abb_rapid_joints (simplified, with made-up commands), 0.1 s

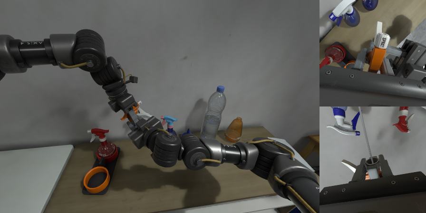R joints 69 10 -85 114 3 -62 56, 538 151 276, 73 66 -18, -68 69 -25, 32. L joints 119 30 -107 101 -65 27 124, 536 152 285, 5 -30 -95, -68 -71 18, 32. Torso joints 673. Camera 129 9 629, 83 8 -56, 10 -100 0
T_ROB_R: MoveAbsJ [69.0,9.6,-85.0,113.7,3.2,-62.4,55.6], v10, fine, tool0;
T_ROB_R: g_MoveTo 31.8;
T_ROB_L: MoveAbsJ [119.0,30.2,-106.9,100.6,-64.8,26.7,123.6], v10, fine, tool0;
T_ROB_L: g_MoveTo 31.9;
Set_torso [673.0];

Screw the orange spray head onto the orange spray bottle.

T_ROB_R: MoveAbsJ [69.0,9.5,-84.9,113.6,3.0,-62.5,55.7], v10, fine, tool0;
T_ROB_R: g_MoveTo 21.9;
T_ROB_L: MoveAbsJ [118.9,30.2,-106.9,100.7,-64.8,26.7,123.7], v10, fine, tool0;
T_ROB_L: g_MoveTo 0.0;
